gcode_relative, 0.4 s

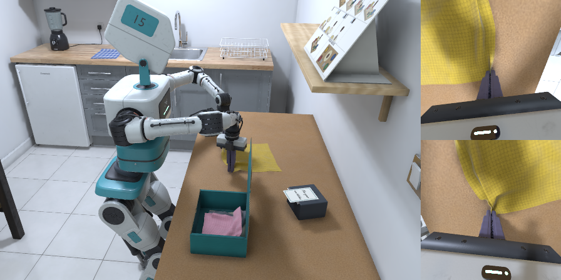R 426 49 814, 1 0 -100, 96 -27 0, 3. L 371 271 814, 0 0 -100, -96 -28 0, 3. Base. Camera 464 -1293 1673, -9 88 -47, 99 10 0

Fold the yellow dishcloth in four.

T1 G91 G1 X0.0 Y0.0 Z0.0 A-0.2 B-0.1 C0.0 S0.0
T2 G91 G1 X-0.6 Y0.6 Z0.0 A0.2 B-0.3 C0.0 S0.0
